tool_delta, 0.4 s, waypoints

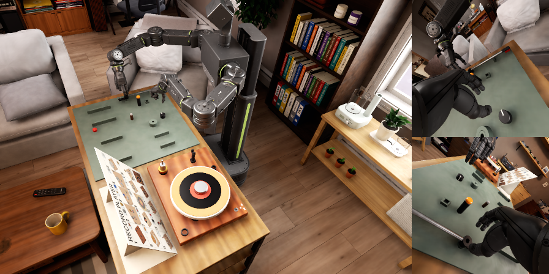R -412 989 1281, 0 100 0, 36 0 -93, 36, tips 13 15 104, 20 63 105, 5 64 105, -8 34 56, -18 33 51. L -195 947 1167, 0 100 -1, 76 -1 -64, 32, tips 13 -17 105, 20 -62 105, 5 -62 105, -8 -33 56, -18 -33 50. Base. Camera 1067, 4 73 69, 100 -6 0

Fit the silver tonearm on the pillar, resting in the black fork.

R500494517500500498500t500500500m500501500r499500499l500500500 L581412520500500522499t500500500m500499500r499500500l501500500 B500500500
